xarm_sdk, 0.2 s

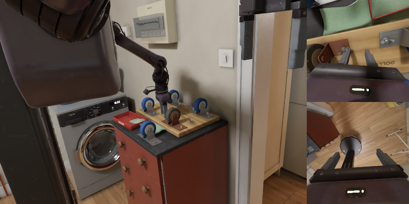R 395 -201 441, 0 0 -100, 0 -100 0, 110. L 375 543 57, 1 0 -100, -5 100 0, 42. Base. Camera 115 -538 513, 18 93 -33, 97 -22 -11
right.set_servo_cartesian([395.4, -201.2, 440.7, 179.9, 0.2, 0.0])
right.set_gripper_position(850)
left.set_servo_cartesian([374.7, 543.0, 56.6, -179.8, 0.4, -177.1])
left.set_gripper_position(326)
base.move(0.0, 0.0, 0.0)

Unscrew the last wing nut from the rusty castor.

right.set_servo_cartesian([394.3, -201.3, 441.0, 179.9, 0.1, 0.0])
left.set_servo_cartesian([351.3, 530.7, 57.4, -179.9, 0.0, -177.2])
left.set_gripper_position(325)
base.move(-0.1, 0.0, 0.0)
